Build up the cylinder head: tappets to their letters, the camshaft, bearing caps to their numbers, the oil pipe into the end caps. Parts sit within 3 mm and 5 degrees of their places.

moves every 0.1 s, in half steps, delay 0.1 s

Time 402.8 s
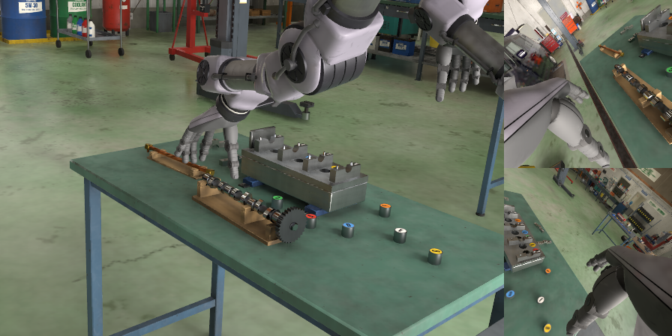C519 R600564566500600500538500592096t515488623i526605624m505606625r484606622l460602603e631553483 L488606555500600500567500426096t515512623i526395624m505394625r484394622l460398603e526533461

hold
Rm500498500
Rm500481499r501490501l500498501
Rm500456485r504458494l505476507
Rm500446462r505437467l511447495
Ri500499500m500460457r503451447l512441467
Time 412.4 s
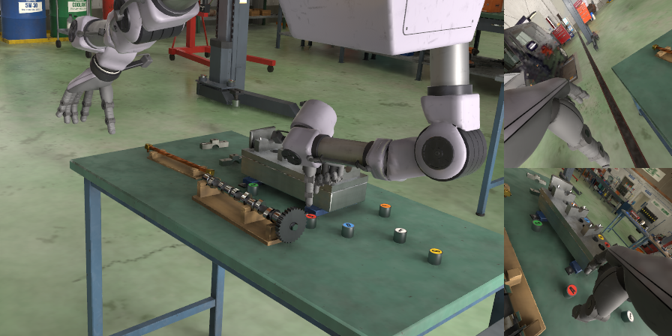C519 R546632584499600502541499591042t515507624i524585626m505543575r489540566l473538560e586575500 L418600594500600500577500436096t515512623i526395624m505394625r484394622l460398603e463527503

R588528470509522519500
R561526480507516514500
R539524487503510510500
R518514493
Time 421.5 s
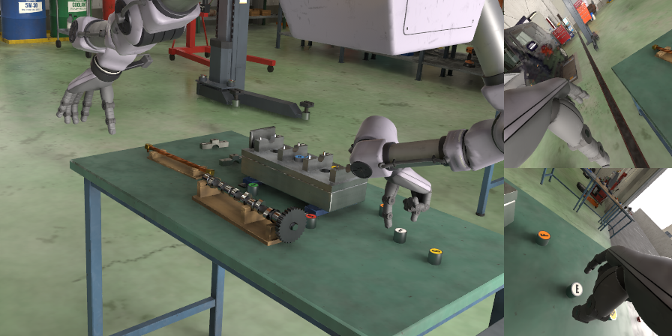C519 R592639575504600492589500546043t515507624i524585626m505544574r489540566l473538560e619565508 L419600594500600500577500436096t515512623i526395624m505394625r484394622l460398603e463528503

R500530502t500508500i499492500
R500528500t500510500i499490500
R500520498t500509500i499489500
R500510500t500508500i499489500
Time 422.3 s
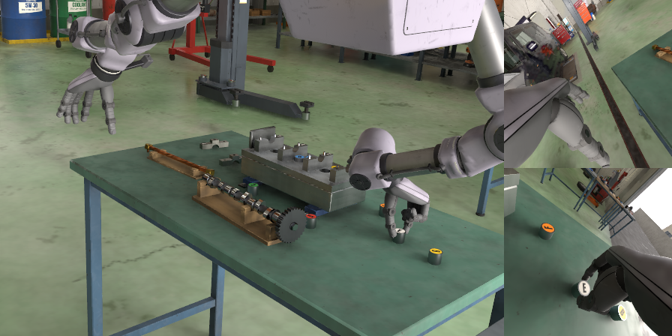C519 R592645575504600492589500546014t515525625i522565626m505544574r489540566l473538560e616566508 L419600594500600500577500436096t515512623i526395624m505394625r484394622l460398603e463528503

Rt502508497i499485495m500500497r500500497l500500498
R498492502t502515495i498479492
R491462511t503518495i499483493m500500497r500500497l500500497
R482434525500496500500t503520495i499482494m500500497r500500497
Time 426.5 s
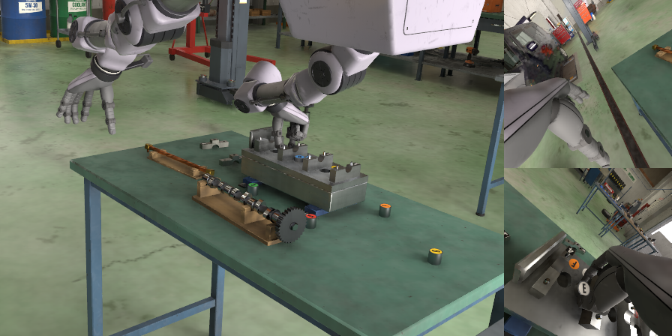C519 R531627654506600493575500566013t515525624i522561626m505545563r488543556l472540551e546556570 L419600594500600500577500436096t515512623i526395624m505394625r484394622l460398603e463528503

hold
R500500500
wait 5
Rt501510498i499491497
R500498500t500501500i500499500
Rt500499500i500501500
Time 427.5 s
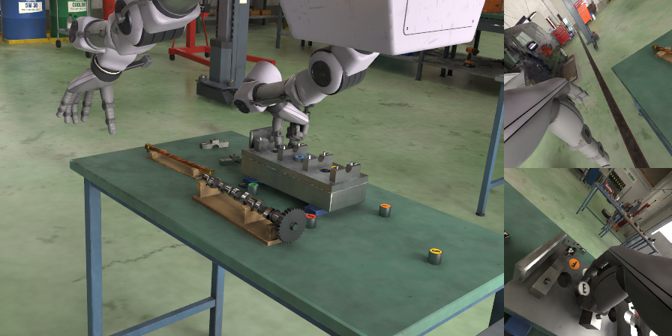C519 R531627654506600493575500567014t515525624i522562626m505545563r488543556l472540551e546556570 L419600594500600500577500436096t515512623i526395624m505394625r484394622l460398603e463528503

R502498500
Rt501499500i500500499
Ri500501500
Rt500496500i500505500m500500501
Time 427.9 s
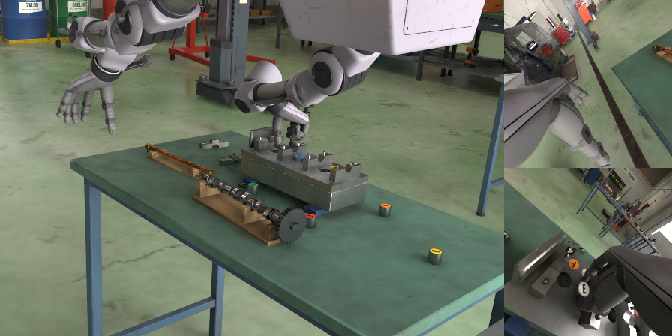C519 R531627654506600493575500567017t515522625i522563626m505545563r488543556l472540551e547557570 L419600594500600500577500436096t515512623i526395624m505394625r484394622l460398603e463528503

Rt500493500i501510500m500499505r500498504l500499504
Rt500495500i501508500m500498507r500499505
Rt500499500m500499507r500499505l500499505
R498498500t500502500i500501500m500500506r500499505l500499504
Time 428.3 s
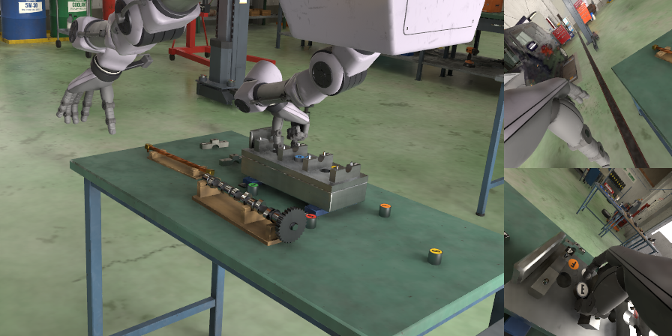C519 R531627654506600493575500567026t515517625i523572626m505543569r488542560l473539555e547557570 L419600594500600500577500436096t515512623i526395624m505394625r484394622l460398603e463528503

R500474500t500499500i500503500r500499505l500499504
R502442498502502502500t500494500i501507500r500499504
R527440482504506504500t500491500i501510500m500500501
R561454456506508504500t500491500i501510500
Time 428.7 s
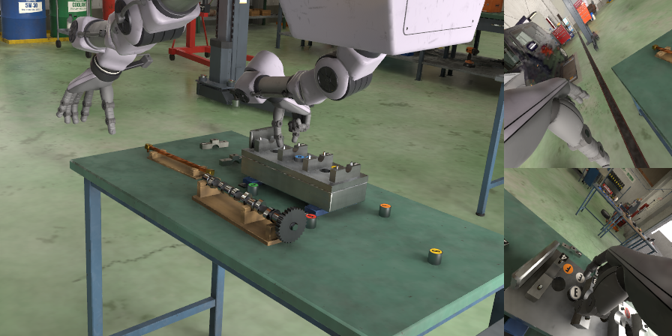C519 R531619653505600495575500566031t515514625i523578626m505544573r489541565l473538559e549559569 L419600594500600500577500436096t515512623i526395624m505394625r484394622l460398603e463528503

R588476436506510506500
R598492430506510506500
R598498432506508506500
R600500429506508506500
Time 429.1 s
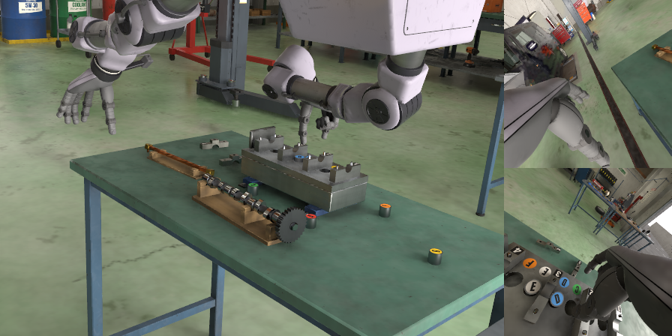C519 R550614640501600501580499560042t515507625i524586626m505543574r489540566l473538559e573569558 L419600594500600500576500436096t515512623i526395624m505394625r484394622l460398603e463528503

R600500429506510504500
R600500429506510504500
R600508429506510506500
R598518432506510506500
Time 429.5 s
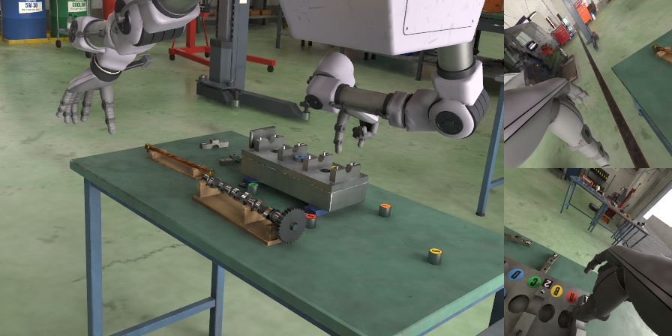C519 R570613624497600507584499555043t515507625i524586626m505543574r489540566l473538559e603568548 L419600594500600500577500436096t515512623i526395624m505394625r484394622l460398603e463528503

R582544443506510506500
R563572454506510506500
R544584465506508506500
R531582476506508506500
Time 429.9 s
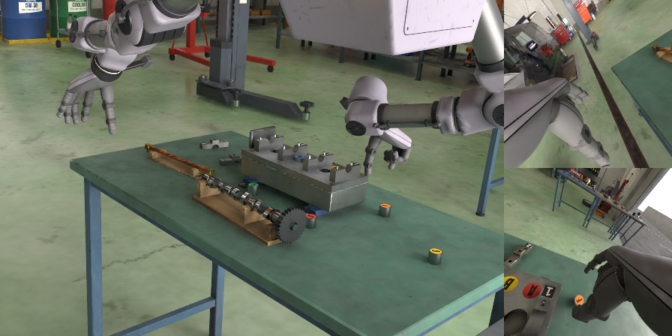C519 R586625613494599512587499549043t515507625i524586626m505543574r489540566l473538559e623560538 L419600594500600500577500436096t515512623i526395624m505394625r484394622l460398603e463528503

R521566487
R511548491502502502500
R506528496
R502512498
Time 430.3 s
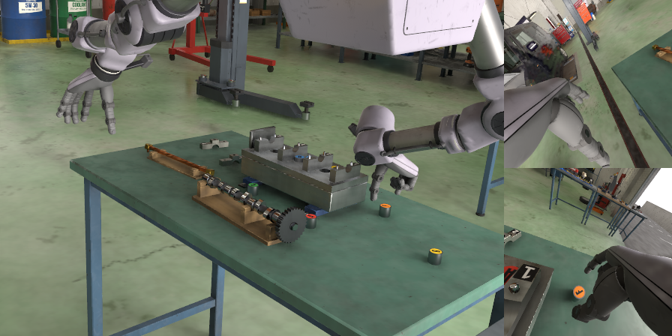C519 R591638610492599515589500546043t515507625i524586626m505543574r489540566l473538559e621563531 L419600594500600500577500436096t515512623i526395624m505394625r484394622l460398603e463528503

hold
hold
R500516500t500499500
R500530500t500503500i500496500
